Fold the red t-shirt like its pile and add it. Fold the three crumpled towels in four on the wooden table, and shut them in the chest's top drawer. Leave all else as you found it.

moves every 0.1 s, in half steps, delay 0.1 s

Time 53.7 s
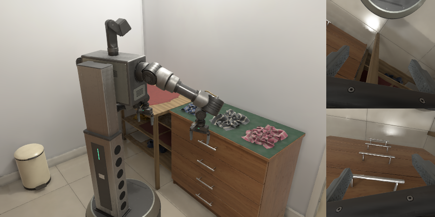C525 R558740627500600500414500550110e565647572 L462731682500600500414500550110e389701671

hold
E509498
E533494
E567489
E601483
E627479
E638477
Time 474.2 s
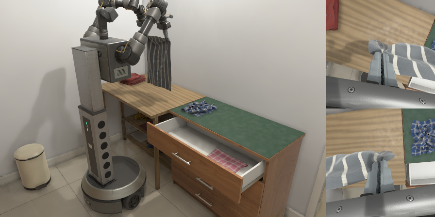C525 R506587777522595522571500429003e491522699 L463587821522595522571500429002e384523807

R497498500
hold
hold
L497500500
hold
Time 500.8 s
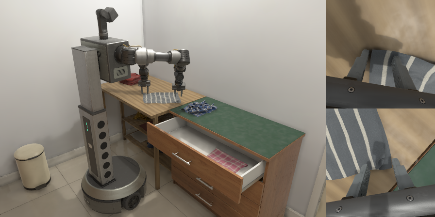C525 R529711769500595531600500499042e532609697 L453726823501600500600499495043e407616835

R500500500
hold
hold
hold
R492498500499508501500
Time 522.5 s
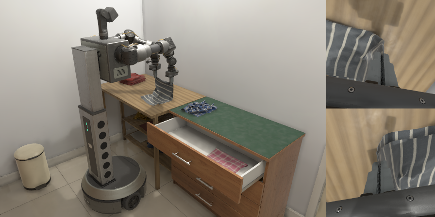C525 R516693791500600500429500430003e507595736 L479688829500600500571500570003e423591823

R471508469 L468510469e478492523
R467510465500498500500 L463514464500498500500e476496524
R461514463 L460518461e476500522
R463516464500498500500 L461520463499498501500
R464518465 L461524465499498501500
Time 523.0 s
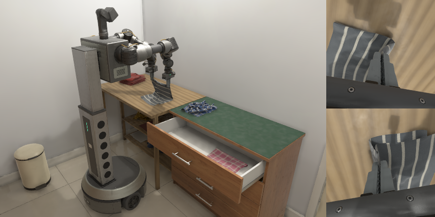C525 R507696783500600500429500429003e512594731 L470691820500600500571500571003e418590828

R467518468500498500500 L464526465
R465526467499498501500e511510491 L461532465
R464528468e508514494 L464532465500498500500
R465530470500498500500e507518496 L465534467
R468532469500498500500e506522494 L467538468500498500500
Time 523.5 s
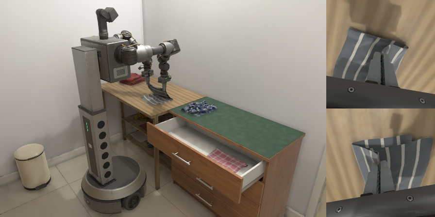C525 R499702775500600500430500428003e516597728 L461699811500600500570500572003e415594832

R473532474e503522497 L468538472
R473534474500498500500 L468540472499498501500
R473536474 L470542474
R474536475500498500500 L473542474500498500500
R476540476 L474544475
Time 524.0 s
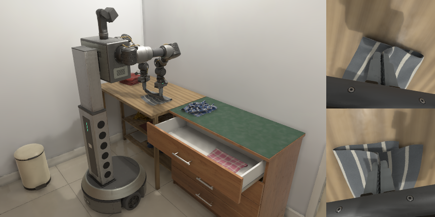C525 R491710768500600500431500427003e516603726 L453709804500600499569501573003e413602833

R478540479 L476546476500498500500
R483534483500498500500 L481538482
R487524488 L487526488
L494512494
R497504497
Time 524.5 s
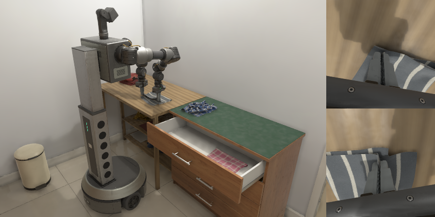C525 R487719764500600500432500427003e516610726 L448718800500600500568500573003e413610832

L499500499
hold
L500500500
hold
R499500499 L500502500501500499500
R496506496503502497500 L500508500504502496500
R494514494507506496500 L501514501506504494500
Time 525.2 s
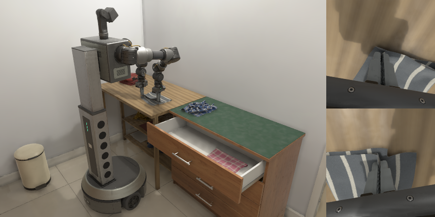C525 R487719764500600500432500427003e516611726 L448719799500600500568500573003e413611832

R497518494507506496500 L503518503506504494500
R501516499504504496500 L506518506506504494500
R504516504504504496500 L509516508504504496500
R506514508 L510514510
R506508506 L507508507501502499500
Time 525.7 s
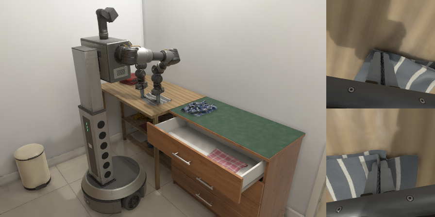C525 R486723763504600504429506430003e516614725 L449723800505600504571494570003e413614831

hold
hold
L499500501
hold
hold
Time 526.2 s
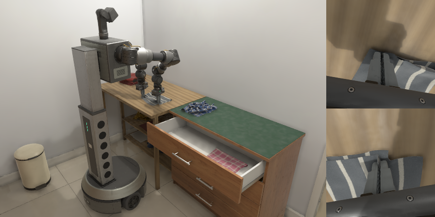C525 R487724764504600505429507430003e515615725 L450724801505600505571493570003e413615831

R499500499500500500513e496492507 L500500500501498501512
R494500494496500501500e495492509 L494500494499500504500
R488500489494500503528 L490500487494500506524
R481502482493500507500 L483502483492500509500
R478502479492500509500 L480500481492500509500
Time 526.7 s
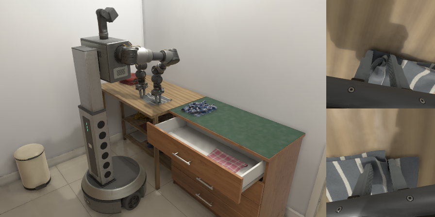C525 R485724762503600502429504430031e515614726 L449724800502600503571496570030e413615831

R478500476493500507500 L478500479493500507500
R480498478494500506500 L476500479494500506500
R480500478496500504500 L474500478496500504500
R478500476496500504500 L476500479496500504500
R478500476 L476500479
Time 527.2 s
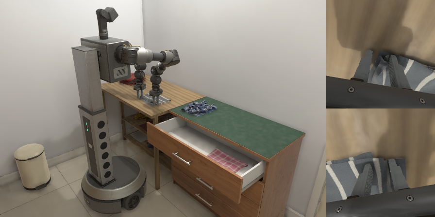C525 R480724757497600497429496430031e515616725 L443724795497600497571504570030e412616831

R478500476 L476500479
R480500478 L478500479
R480498481 L481498482
R486494486501500499500 L486494486501500499500
R490488490 L490488490503500497500
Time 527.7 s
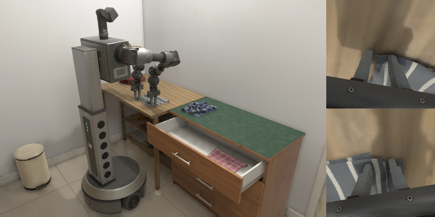C525 R475724751497600497429495430031e516617724 L437724790496600497571505570030e411617832

R493478493503500497500 L493478493503500497500
R494472494503500497500 L494470494503500497500
R496472496e499476507 L497472497
R499478499501500499500 L499478499
R500488500
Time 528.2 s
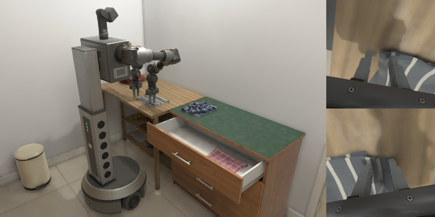C525 R473718750499600499429498430031e516613724 L436718788498600499571502570030e411614833

hold
hold
hold
R496500499 L514492511500500500504
R493500496501500499497 L530486523500502500508
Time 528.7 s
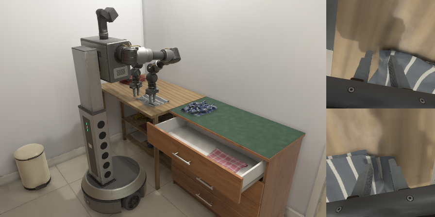C525 R473717750499600499429498430031e517612725 L436717789498600499571502570030e411613833

R489500495 L546482536500504500500
R486500492501500499496 L555484541500506500504
R484500490 L560486544500506500500e511478494
R484500490 L560492547499504501500e515480490
R483502492 L563498550499504501500
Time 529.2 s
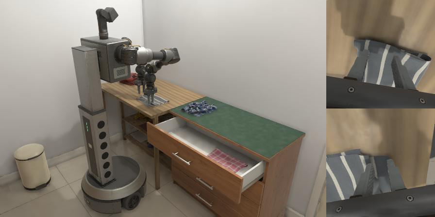C525 R470717748500600500429500430025e516613726 L449713798498600498574503567043e413608833

R481504490500500500496 L565504551
R480510489 L566512550
R480514489 L562518548499500501500
R483522492 L547530537
R490526496 L533538526
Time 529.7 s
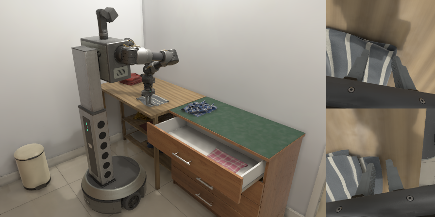C525 R465719746500600500429500430021e513616727 L465716811496600497575505566043e419609827

R494528497499502501500 L514542514
R499524499 L504538507
R500516500499500501500 L500524500
R500506500
L500500500
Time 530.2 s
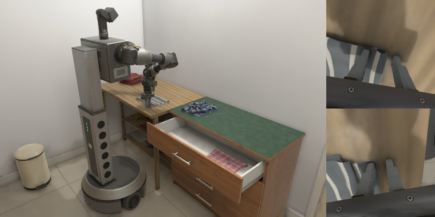C525 R464725745499600499428499430021e512621727 L468725814496600497575505566043e422617822

hold
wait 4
R500502500 L500502500
hold
R499502499
L500502500
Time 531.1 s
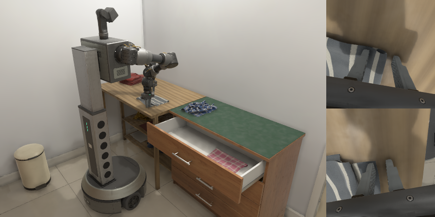C525 R464725745499600499428499430021e512621727 L468725814496600497575505566043e422617822

R503502500
R510502504
R516502507 L500502500
R517502508
R517502508
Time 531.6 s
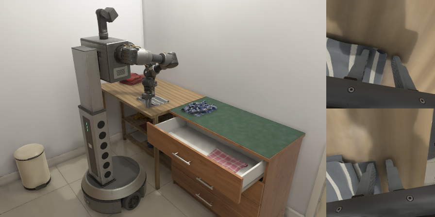C525 R466726746499600499428499430021e513621726 L468725814496600497575505566043e422618822

R517502508 L500502500
R517502508
R517502508
R516502507
hold
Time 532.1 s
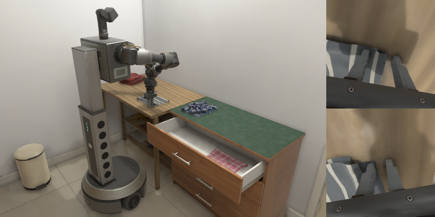C525 R470726748499600499428499430021e515620725 L468725814496600497575505566043e422618821

hold
hold
hold
R499486499
R497472497499500499503
R497462497
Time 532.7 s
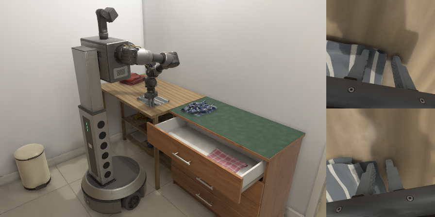C525 R471725748499600499428499430021e515619724 L468726814496600497575505566043e422618821

R501458501499502501509
R507458510
R516462518499504501507
R525468526
R533470538499504501506
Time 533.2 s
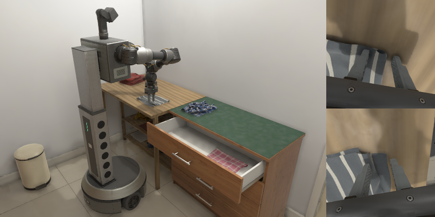C525 R472715750498600498427498431037e517611725 L468725814496600497575505566043e422618822

R542476549e501466504
R546482553500504500503e497470509
R542488546e496486507
R530494535500502500500e499496501
R517498519
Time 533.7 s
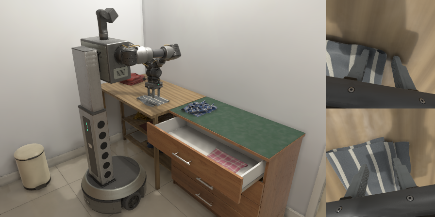C525 R482709761498600497425497434046e517605725 L468725814496600497575505566043e422618822

hold
R500500500500500500500
hold
R501500501 L500500500
R510504510 L500496500
R519510518499498501503 L500492500
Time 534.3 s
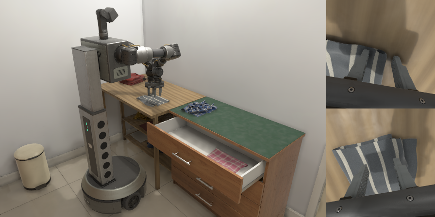C525 R485709764498600497425496434046e517605726 L468725814496600497575505566043e422618822

R527516529 L500488500
R535520536500498503504 L501486499
R539522537500498503500 L501484499499500501500
R539524535 L499484499499498501503
R537526533500498500500 L497486497499496501500
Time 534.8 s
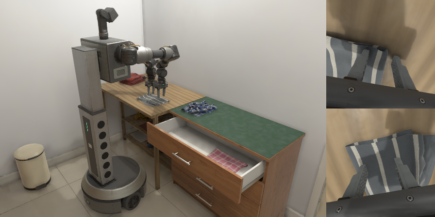C525 R493714772496600496426494433050e515608728 L468722814496600497575505566043e422616822

R536528532500498500500 L494488497499496501500
R529522528499498501500 L494490494499496501500
R520516519 L496492496
R510508510500498500500 L497496497500498500500
hold
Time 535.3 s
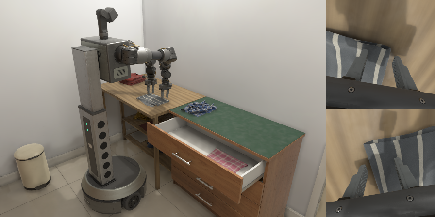C525 R500719779494600495427493432050e510613732 L467720813495600496573506568046e421614824

R501500499
hold
hold
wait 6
R496506501 L500506500
R494514503 L501512499
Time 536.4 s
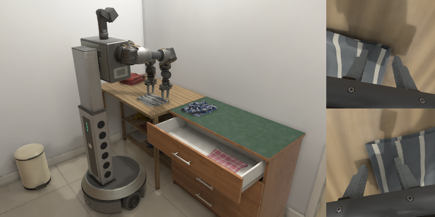C525 R501719778495600495428493431050e510613732 L467720813495600496572506569046e421614824

R493520504501498499500 L501518499500498500500
R493518504 L500516500
R492516506 L500516500500498500500
R493516504 L500516500
R494510503e492500506
